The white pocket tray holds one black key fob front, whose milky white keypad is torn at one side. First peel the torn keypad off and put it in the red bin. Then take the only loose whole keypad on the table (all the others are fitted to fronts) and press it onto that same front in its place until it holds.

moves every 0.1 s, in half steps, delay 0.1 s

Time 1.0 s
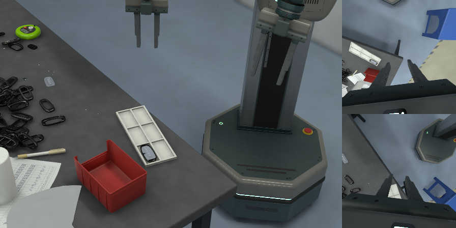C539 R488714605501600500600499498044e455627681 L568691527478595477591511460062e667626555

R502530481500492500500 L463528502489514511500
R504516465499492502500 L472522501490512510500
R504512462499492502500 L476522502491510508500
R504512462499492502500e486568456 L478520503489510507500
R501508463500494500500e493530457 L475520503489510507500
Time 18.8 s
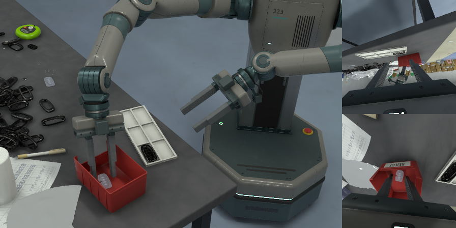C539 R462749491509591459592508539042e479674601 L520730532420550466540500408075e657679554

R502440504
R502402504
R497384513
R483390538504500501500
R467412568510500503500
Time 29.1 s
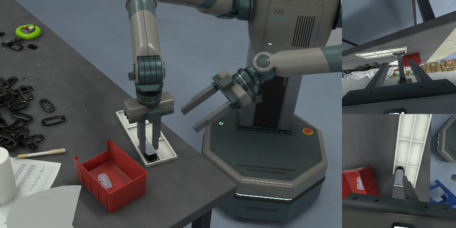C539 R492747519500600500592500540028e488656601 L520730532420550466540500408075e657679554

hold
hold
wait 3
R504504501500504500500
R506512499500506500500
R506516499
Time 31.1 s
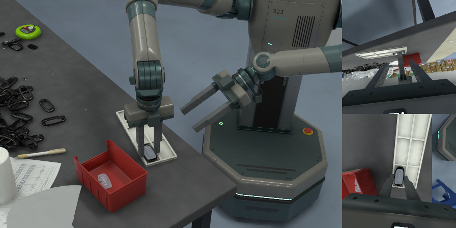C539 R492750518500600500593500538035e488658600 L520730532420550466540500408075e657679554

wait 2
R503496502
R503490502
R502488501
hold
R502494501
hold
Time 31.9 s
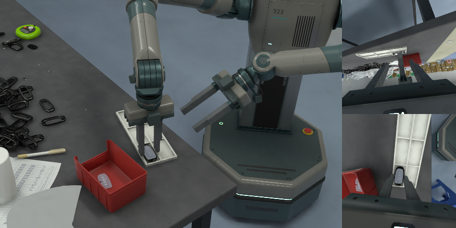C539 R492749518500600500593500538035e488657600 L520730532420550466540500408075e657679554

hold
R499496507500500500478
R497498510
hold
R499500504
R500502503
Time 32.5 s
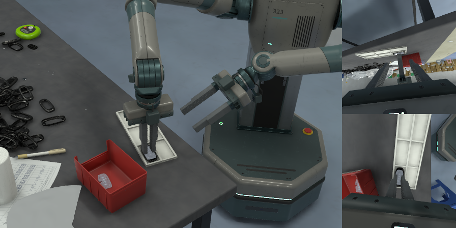C539 R492749519500600500593500538013e487657601 L520730532420550466540500408075e657679554

R502508501
R502512501
R502516501
R500520503
R500524503
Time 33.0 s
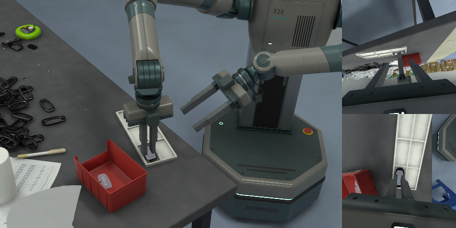C539 R492750519500600500593500538013e487658601 L520730532420550466540500408075e657679554

R500524503
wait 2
R500520503
R502508504
R502492504
R502478504
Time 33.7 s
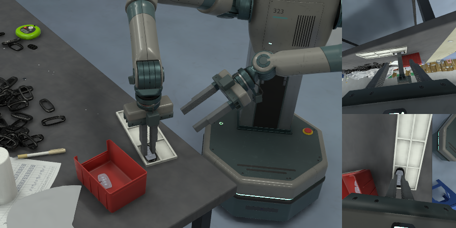C539 R492750519500600500593500538013e487658601 L520730532420550466540500408075e657679554

R502466504
R503466502
hold
hold
hold
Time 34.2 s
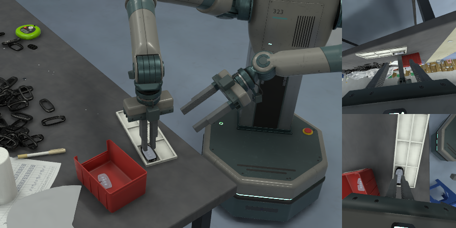C539 R492746519500600500593500538013e487656602 L520730532420550466540500408075e657679554

hold
hold
R502468504499500502540
R502436501499500502540e501490506
R502402501499500502540e505480509
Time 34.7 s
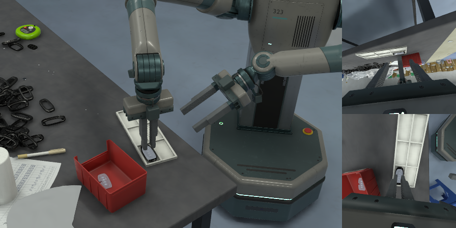C539 R492744519500600500593500538027e487656602 L520731532420550466540500408075e657679554

R502386501500500500532
R502388501
R503402502
R502438504e509492495
R502468504
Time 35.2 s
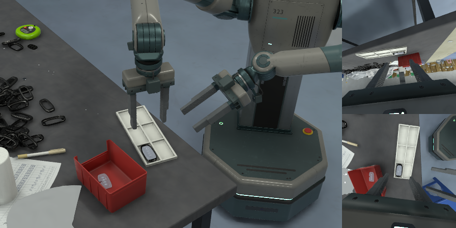C539 R492722519500600500593500538075e489649605 L520730532420550466540500408075e657679554

hold
hold
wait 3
R503498500
hold
R504498501
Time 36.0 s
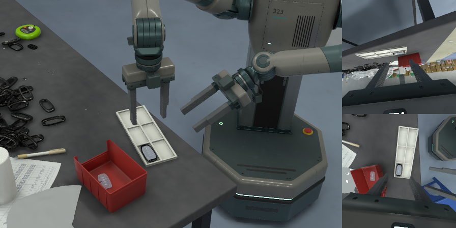C539 R492720520500600500593500538075e489649605 L520730532420550466540500408075e657679554

hold
hold
hold
hold
hold
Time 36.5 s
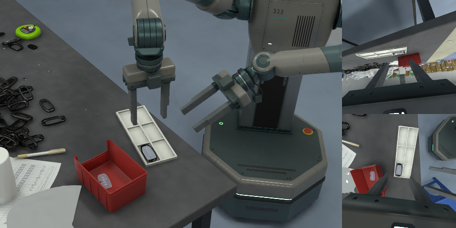C539 R492720519500600500593500538075e489649605 L520730532420550466540500408075e657679554

hold
hold
hold
hold
hold
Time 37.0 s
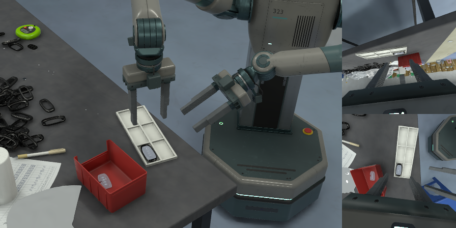C539 R492720519500600500593500538075e489649605 L520730532420550466540500408075e657679554

done
